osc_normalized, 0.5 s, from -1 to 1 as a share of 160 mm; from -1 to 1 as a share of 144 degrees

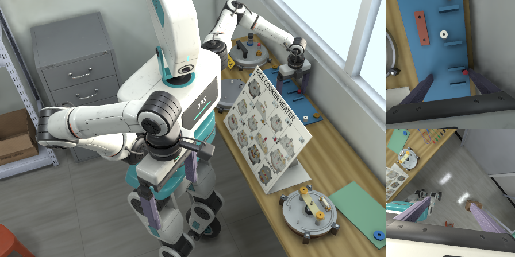R 326 -390 550, 0 0 -100, 0 -100 0, 128. L 221 616 22, 0 0 -100, 61 79 0, 112. Base. Camera 674 -769 1299, -41 56 -72, 84 54 -6

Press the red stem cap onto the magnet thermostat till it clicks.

[0.000, 0.000, 0.000, 0.000, 0.000, 0.000, -1.00, 0.000, 0.000, 0.000, 0.000, 0.000, 0.000, 0.14, 0.000, 0.000, 0.000]
